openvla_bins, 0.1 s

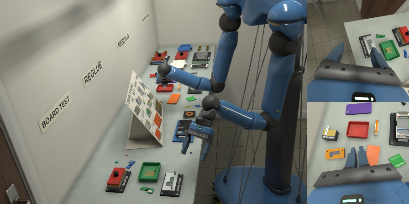R 70 -116 1981, 5 31 95, 99 -13 -1, 12. L 162 214 1271, -35 93 -14, -79 -20 58, 80. Base. Camera 937, -12 -88 -46

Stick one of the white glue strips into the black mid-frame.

133 137 113 127 116 122 24 128 128 128 128 128 128 217 128 128 128
